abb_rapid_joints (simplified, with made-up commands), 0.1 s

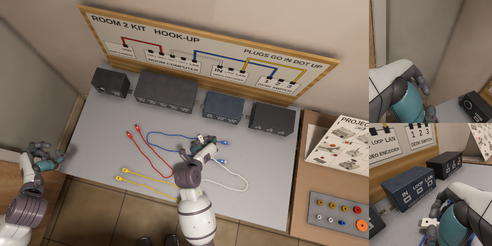R joints 7 10 -4 111 -27 -71 104, 631 -326 33, 64 13 -76, 16 -99 -3, 4, tips 23 42 133, 29 77 135, 9 56 78. L joints 23 46 -24 137 5 -87 115, 601 237 280, 60 -40 -69, -55 -84 0, 14, tips 24 -34 134, 26 -82 136, 9 -55 93. Torso joints 556. Base. Camera 395 -221 1160, 28 -3 -96, -10 -100 0
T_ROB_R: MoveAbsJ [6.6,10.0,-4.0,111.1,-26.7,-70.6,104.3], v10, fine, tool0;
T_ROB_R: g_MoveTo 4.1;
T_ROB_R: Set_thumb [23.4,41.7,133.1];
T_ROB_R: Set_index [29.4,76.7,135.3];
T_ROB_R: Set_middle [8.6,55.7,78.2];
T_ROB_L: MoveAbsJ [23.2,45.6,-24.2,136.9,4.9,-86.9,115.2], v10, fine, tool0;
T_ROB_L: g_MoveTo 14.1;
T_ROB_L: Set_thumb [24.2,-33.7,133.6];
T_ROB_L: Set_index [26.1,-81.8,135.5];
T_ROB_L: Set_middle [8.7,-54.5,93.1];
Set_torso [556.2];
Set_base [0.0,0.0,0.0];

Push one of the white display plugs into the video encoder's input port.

T_ROB_R: MoveAbsJ [10.9,9.4,-6.2,107.9,-31.3,-79.3,111.3], v200, fine, tool0;
T_ROB_R: g_MoveTo 0.0;
T_ROB_R: Set_thumb [27.3,65.9,119.4];
T_ROB_R: Set_index [30.4,54.7,122.6];
T_ROB_R: Set_middle [8.7,55.7,78.1];
T_ROB_L: MoveAbsJ [23.1,45.6,-24.2,136.8,4.9,-86.8,115.2], v20, fine, tool0;
T_ROB_L: g_MoveTo 13.4;
T_ROB_L: Set_thumb [24.1,-33.2,132.7];
T_ROB_L: Set_index [26.1,-81.9,135.5];
T_ROB_L: Set_middle [8.6,-54.7,93.0];
Set_base [0.1,-0.1,0.0];
